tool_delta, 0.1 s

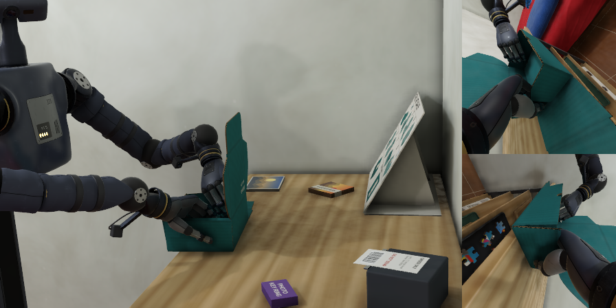R -86 480 1337, 72 70 -7, 15 -5 99, 5, tips 10 37 123, 21 57 123, 4 57 124, -12 58 121, -27 60 109. L -47 486 1556, 42 90 -11, 23 1 97, 0, tips 12 -42 124, 20 -54 126, 4 -53 124, -13 -52 121, -29 -51 109. Base. Camera 510, -1 21 98, 100 6 0

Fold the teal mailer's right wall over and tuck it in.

R516498522499495498495t507520492i500498499m500499499r500499500l500500500 L507503519499504501500t509461476i499524488m501509496r501504498l501502499 B500500500
